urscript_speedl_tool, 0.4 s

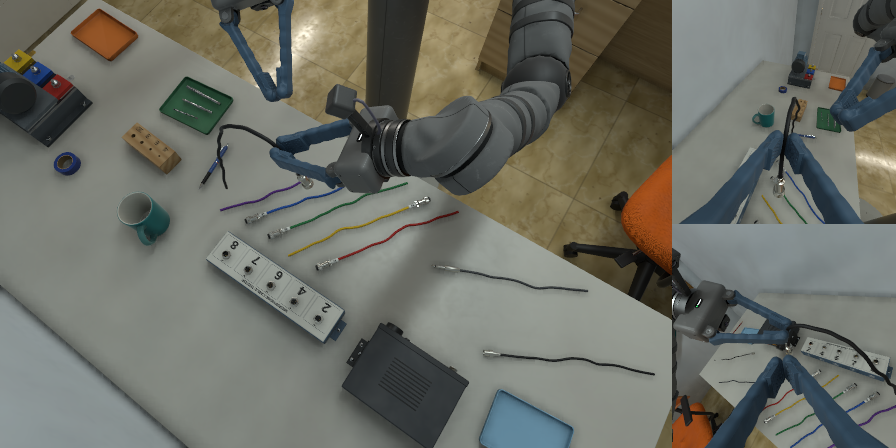R -106 470 368, 22 57 -79, -95 29 -5, 0. L -96 495 285, -82 49 28, 37 9 92, 4. Camera 897, -5 94 34, 100 5 0

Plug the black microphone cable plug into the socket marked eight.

speedl(in_tool([-0.029, 0.006, 0.105, 0.00, 0.00, 0.00]), a=5) # right
rq_move(206) # right
speedl(in_tool([0.000, 0.000, 0.000, 0.00, 0.00, 0.00]), a=5) # left
rq_move(255) # left
